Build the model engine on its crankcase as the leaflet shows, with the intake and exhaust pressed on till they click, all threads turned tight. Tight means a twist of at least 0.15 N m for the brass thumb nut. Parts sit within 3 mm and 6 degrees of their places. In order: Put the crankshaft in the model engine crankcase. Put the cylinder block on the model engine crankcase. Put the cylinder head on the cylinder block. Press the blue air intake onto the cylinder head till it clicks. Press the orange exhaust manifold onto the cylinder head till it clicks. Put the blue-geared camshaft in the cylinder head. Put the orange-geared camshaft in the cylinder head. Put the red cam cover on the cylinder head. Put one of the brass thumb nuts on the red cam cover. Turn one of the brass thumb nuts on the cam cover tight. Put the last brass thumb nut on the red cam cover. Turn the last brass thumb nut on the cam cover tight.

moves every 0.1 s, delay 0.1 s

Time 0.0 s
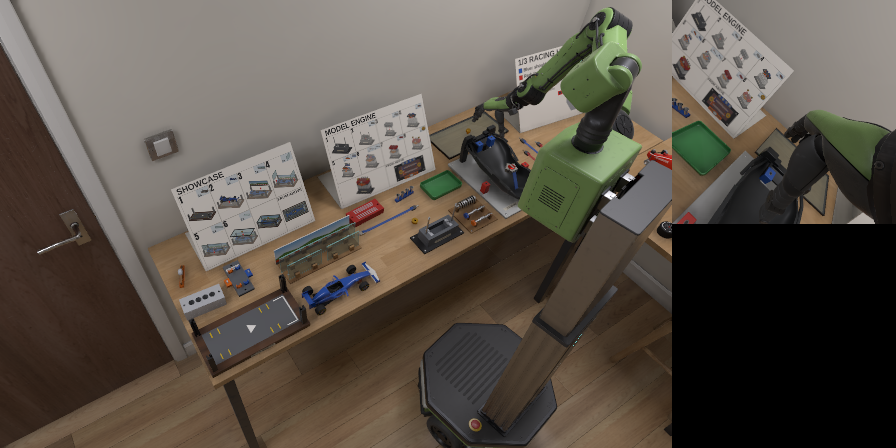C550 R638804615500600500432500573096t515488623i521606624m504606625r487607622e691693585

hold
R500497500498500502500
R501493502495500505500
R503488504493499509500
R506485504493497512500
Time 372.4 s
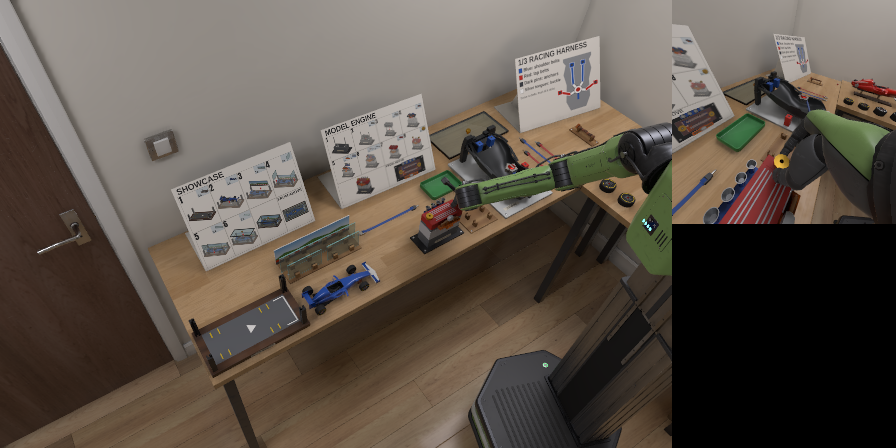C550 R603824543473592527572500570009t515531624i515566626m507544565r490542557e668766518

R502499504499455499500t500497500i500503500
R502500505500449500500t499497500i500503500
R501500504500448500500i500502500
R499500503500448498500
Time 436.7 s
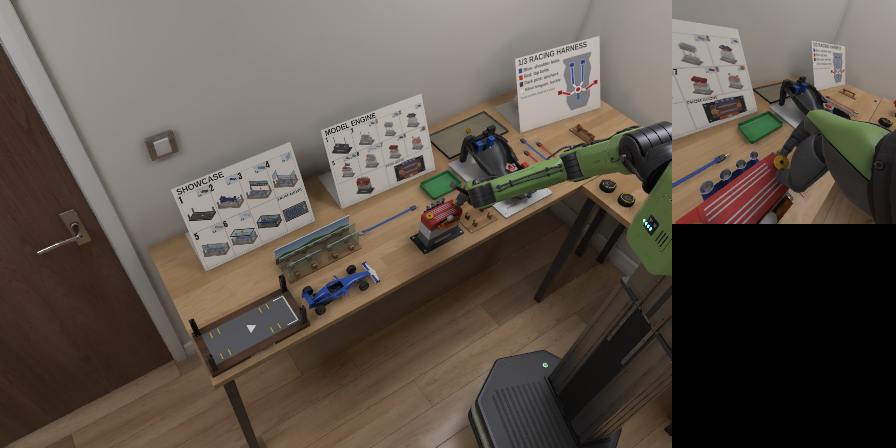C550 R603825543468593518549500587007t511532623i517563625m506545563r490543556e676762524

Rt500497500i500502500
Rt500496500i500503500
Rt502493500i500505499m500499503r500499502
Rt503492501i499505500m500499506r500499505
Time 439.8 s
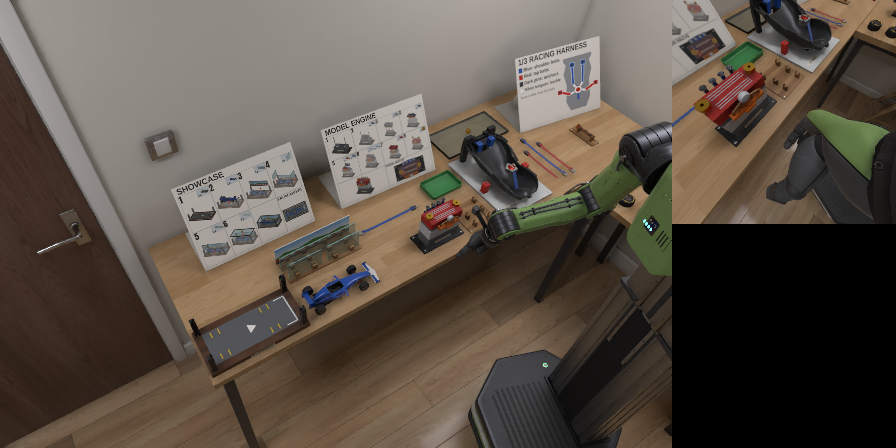C550 R603829495442581490557549566040t515509625i515584626m506543574r490540566e686776501

hold
hold
hold
R501500499
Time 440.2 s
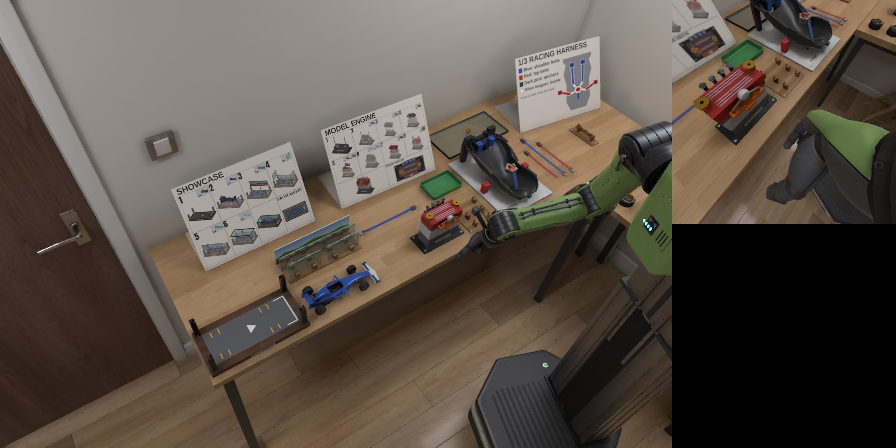C550 R603829495442581489556549566040t515509625i515584626m506543574r490540566e686776500

hold
hold
hold
hold
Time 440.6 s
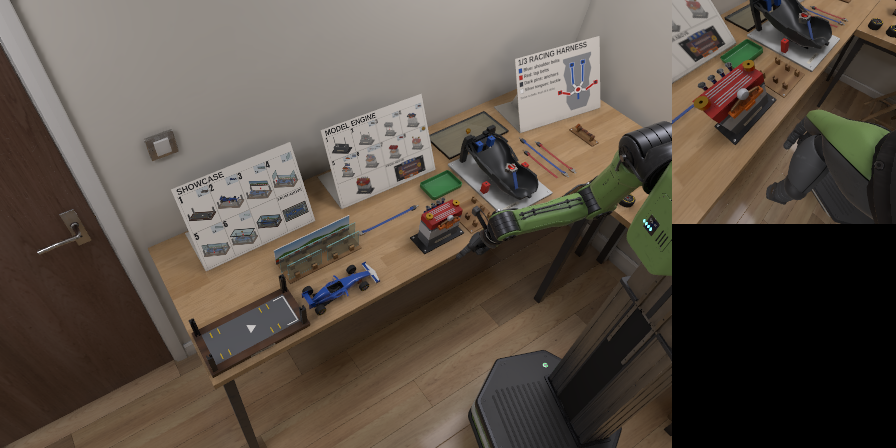C550 R603829494442581489556549566040t515509625i515584626m506543574r490540566e687776500

hold
hold
hold
hold
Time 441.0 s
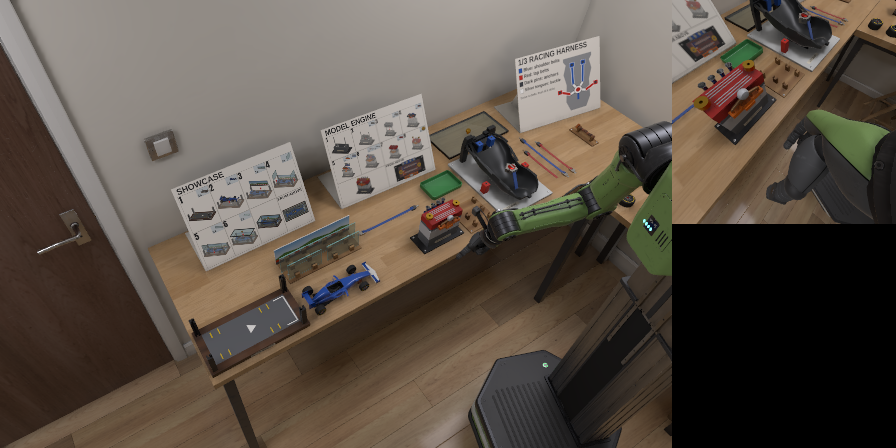C550 R603829494442581489556549566040t515509625i515584626m506543574r490540566e687776500

hold
hold
hold
hold
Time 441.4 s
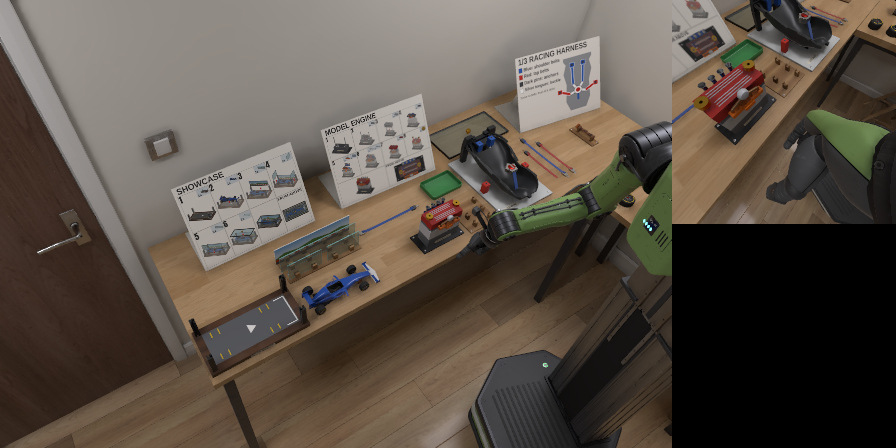C550 R603829494442581489556549566040t515509625i515584626m506543574r490540566e687776500

done
